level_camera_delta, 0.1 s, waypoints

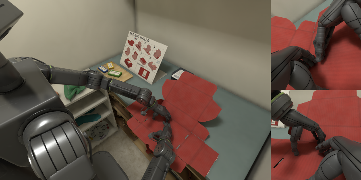R 92 688 390, -37 70 62, 78 -13 62, 81, tips 13 -10 103, 18 87 105, 4 89 106, -10 89 102, -24 87 86. L 112 693 449, 1 100 0, -98 1 21, 63, tips 13 -1 104, 18 -77 106, 3 -76 105, -10 -77 102, -23 -77 91. Base. Camera 1488, -4 70 72, 100 6 0

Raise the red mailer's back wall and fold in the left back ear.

R471483482497503487479t500515501i500488500m499486499r500484500l500488505 L499509500500499501498t499498500i499498499m501500501r500500500l499499499 B500500500
